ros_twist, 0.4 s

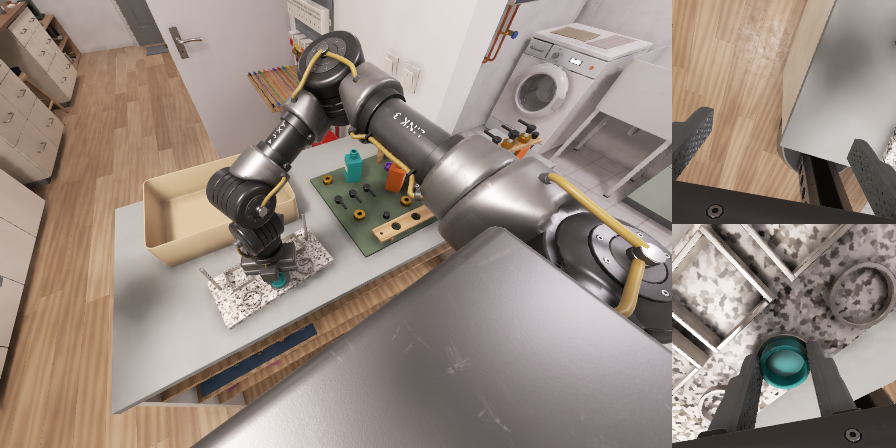R 407 -69 40, 0 0 -100, -46 -89 0, 37. L 523 357 268, 0 0 -100, 0 -100 0, 110. Base. Head -34 53. Camera 111 -42 605, 50 -34 -80, -56 -83 0

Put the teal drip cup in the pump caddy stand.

right_twist: {linear: {x: 0.000, y: 0.000, z: 0.000}, angular: {x: 0.00, y: 0.00, z: 0.00}}
right_gripper: {position: 0.048}
left_twist: {linear: {x: 0.000, y: 0.000, z: 0.000}, angular: {x: 0.00, y: 0.00, z: 0.00}}
left_gripper: {position: 0.110}
cmd_vel: {linear: {x: 0.000, y: 0.000}, angular: {z: 0.000}}
head: {pan: 0.00, tilt: 0.00}
